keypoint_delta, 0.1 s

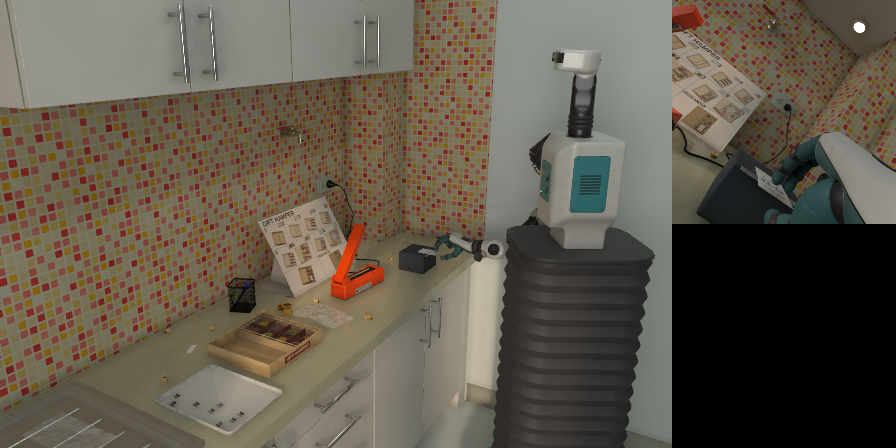R 391 779 2140, -64 64 43, -54 -77 36, 24, tips 15 27 124, 24 66 126, 6 66 125, -10 40 66, -21 40 59. Base. Camera 860, -1 29 96, 100 2 0

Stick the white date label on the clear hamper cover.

R489500507502503499498496503t500500500m500500500r500500500l500500500 B500500500
